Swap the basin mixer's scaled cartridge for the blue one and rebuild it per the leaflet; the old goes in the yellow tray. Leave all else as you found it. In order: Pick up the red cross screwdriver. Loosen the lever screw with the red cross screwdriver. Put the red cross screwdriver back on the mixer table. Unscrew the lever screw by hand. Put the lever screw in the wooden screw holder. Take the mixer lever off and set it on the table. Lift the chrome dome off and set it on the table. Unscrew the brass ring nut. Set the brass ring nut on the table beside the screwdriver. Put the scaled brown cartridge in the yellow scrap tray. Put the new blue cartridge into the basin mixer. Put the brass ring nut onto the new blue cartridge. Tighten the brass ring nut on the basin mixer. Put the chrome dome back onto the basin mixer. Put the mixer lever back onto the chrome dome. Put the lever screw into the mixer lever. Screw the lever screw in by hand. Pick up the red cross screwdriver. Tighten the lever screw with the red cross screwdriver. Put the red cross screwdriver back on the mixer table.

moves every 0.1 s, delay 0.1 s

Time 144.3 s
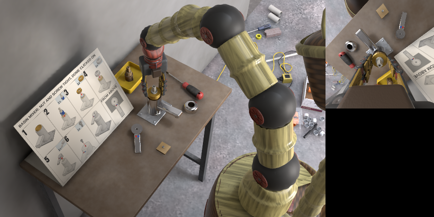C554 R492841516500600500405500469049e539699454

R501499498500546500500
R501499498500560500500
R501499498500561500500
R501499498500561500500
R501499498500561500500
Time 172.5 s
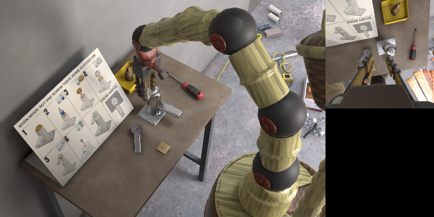C554 R486825500500600506572496570040e543689440

R483520455506526503500
R485531461506527504500
R487539466506527505500
R491546475506526506500
R494548482506524506500
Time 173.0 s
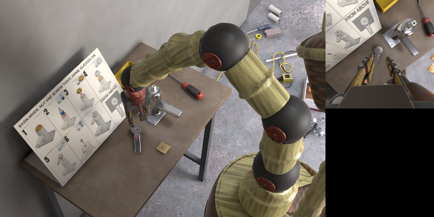C554 R478839480499598518595495531040e537691430

R497545489504519505500
R499537494502512504500
R501526498501506502500
R501515500
R501506501
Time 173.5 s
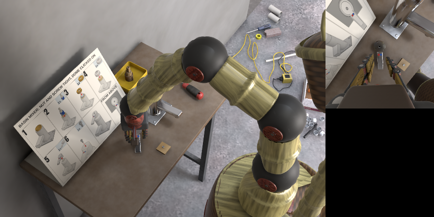C554 R476859476499597523600499507040e528703431

R501501500
hold
hold
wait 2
R501499501
hold
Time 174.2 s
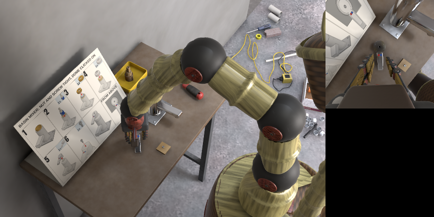C554 R476860476499597523600500507040e527704432

hold
hold
R501502500
R501506500500501500500
R501511500
R501513500501501501472
